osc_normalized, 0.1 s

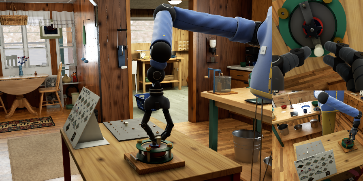R 753 151 986, -2 2 -100, -99 14 2, 25, tips 0 -25 177, 15 23 178, -15 23 178. Base. Camera 1013 1394 1396, -13 -98 -17, -99 14 -3

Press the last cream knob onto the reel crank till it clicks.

[0.007, -0.041, 0.061, 0.000, 0.000, 0.000, 0.68, 0.000, 0.000, 0.000, 0.000, 0.000, 0.000, 0.000, 0.000, 0.000, 0.000, 0.000, 0.000]
